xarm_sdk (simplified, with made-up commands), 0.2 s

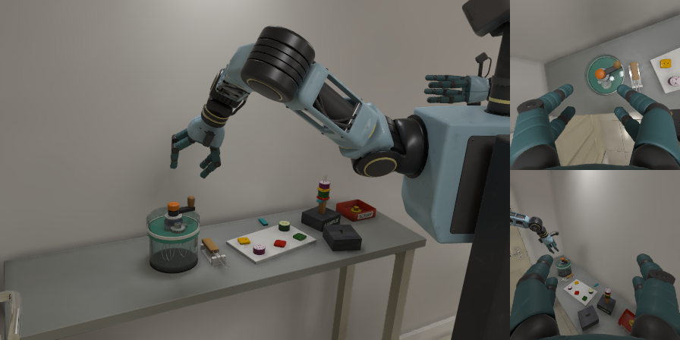R 420 -48 477, 40 91 -7, 92 -40 2, 112, tips 19 -66 131, 19 66 131, -19 66 131, -19 -66 131. L 338 581 292, 30 38 -88, 13 -93 -36, 59, tips 19 38 131, 19 -38 131, -19 -38 131, -19 38 131. Base. Camera -729 581 648, 94 -14 -33, -13 -99 5
right.set_servo_cartesian([419.7, -48.4, 476.6, 162.3, -85.6, 84.1])
right.set_gripper_position(850)
right.move_thumb(18.6, -65.8, 131.2)
right.move_index(18.6, 65.7, 131.2)
right.move_middle(-18.6, 65.7, 131.2)
right.move_ring(-18.6, -65.7, 131.2)
left.set_servo_cartesian([338.0, 581.4, 292.4, -157.9, -18.9, 0.7])
left.set_gripper_position(450)
left.move_thumb(18.7, 37.7, 131.0)
left.move_index(18.6, -37.7, 131.3)
left.move_middle(-18.6, -37.6, 131.1)
left.move_ring(-18.6, 37.6, 131.1)
base.move(0.0, 0.0, 0.0)

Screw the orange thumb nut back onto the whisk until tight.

finish()
